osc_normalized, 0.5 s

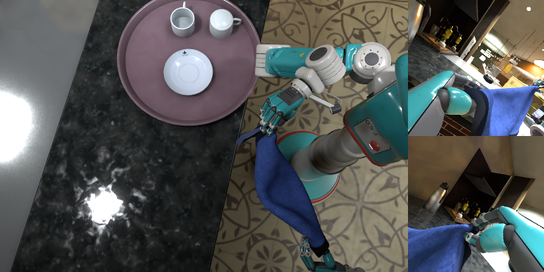R 350 -125 1277, 65 35 -67, 74 -13 66, 6, tips 10 23 82, 13 38 83, 2 39 83, -8 31 80, -18 32 72. L 386 100 1203, -20 -98 6, -98 20 -3, 2, tips 9 -27 81, 13 -39 83, 2 -39 83, -8 -34 80, -19 -35 72. Camera 544 -55 1995, -11 -18 -98, -85 52 0

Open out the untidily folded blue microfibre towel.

[-0.002, 0.080, -0.419, 0.167, 0.159, 0.131, 1.00, 0.000, 0.000, 0.000, 0.000, 0.000, 0.000, 0.000, 0.000, 0.000, 0.000, 0.000, 0.000, 0.000, 0.000, 0.000, -0.018, 0.150, 0.015, 0.506, 0.040, -0.091, 1.00, 0.000, 0.000, 0.000, 0.000, 0.000, 0.000, 0.000, 0.000, 0.000, 0.000, 0.000, 0.000, 0.000, 0.000, 0.000]
